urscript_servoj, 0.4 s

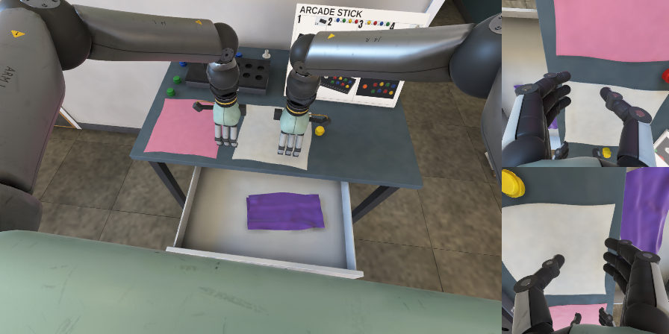R joints 94 8 -119 75 -63 11 -21, 579 -47 865, 0 1 -100, -100 1 0, 61, tips 0 -42 145, 23 38 147, 0 36 147, -23 36 147. L joints 92 21 -115 80 -67 7 -32, 583 141 864, -1 0 -100, 100 -1 -1, 46, tips 0 33 145, 23 -31 147, 0 -31 147, -23 -31 147. Torso joints 766. Base. Head 8 60. Camera 123 10 1476, 49 7 -87, 14 -99 0
servoj([1.6467, 0.1458, -2.0698, 1.3173, -1.1048, 0.1904, -0.3633]) # right
rq_move(132) # right
set_thumb([0.000, -0.042, 0.145]) # right
set_index([0.023, 0.038, 0.147]) # right
set_middle([0.000, 0.036, 0.147]) # right
set_ring([-0.023, 0.036, 0.147]) # right
servoj([1.6136, 0.3733, -2.0002, 1.3926, -1.1728, 0.1193, -0.5528]) # left
rq_move(162) # left
set_thumb([0.000, 0.033, 0.145]) # left
set_index([0.023, -0.031, 0.147]) # left
set_middle([0.000, -0.031, 0.147]) # left
set_ring([-0.023, -0.031, 0.147]) # left
set_torso([0.766])
set_base([0.000, 0.000, 0.0000])
set_head([0.1388, 1.0447])

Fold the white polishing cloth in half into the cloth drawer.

servoj([1.6331, 0.1129, -2.1308, 1.0760, -1.0856, 0.3017, -0.5470]) # right
rq_move(158) # right
set_thumb([0.000, -0.034, 0.145]) # right
set_index([0.023, 0.031, 0.147]) # right
set_middle([0.000, 0.031, 0.147]) # right
set_ring([-0.023, 0.031, 0.147]) # right
servoj([1.5788, 0.1491, -2.0179, 1.0467, -1.1820, 0.2261, -0.6367]) # left
set_index([0.023, -0.030, 0.147]) # left
set_middle([0.000, -0.031, 0.146]) # left
set_ring([-0.023, -0.030, 0.147]) # left
set_base([0.000, 0.000, 0.0003])
set_head([0.1374, 1.0423])
